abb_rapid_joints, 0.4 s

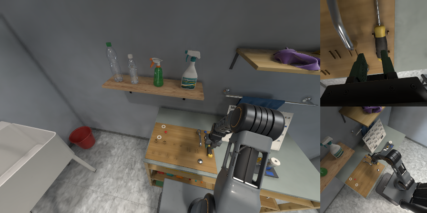R joints 11 39 114 0 27 -11, 460 -78 89, 0 0 -100, 1 -100 0, 32. Torso joints 554. Base. Camera 21 184 808, 72 16 -68, 21 -98 0
MoveAbsJ [10.9,38.5,114.5,-0.4,27.2,-11.3], vmax, fine, tool0;
g_MoveTo 31.7;
Set_torso [554.1];
Set_base [0.0,0.0,0.0];

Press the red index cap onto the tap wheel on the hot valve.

MoveAbsJ [-1.2,38.6,110.8,-0.4,30.9,0.2], vmax, fine, tool0;
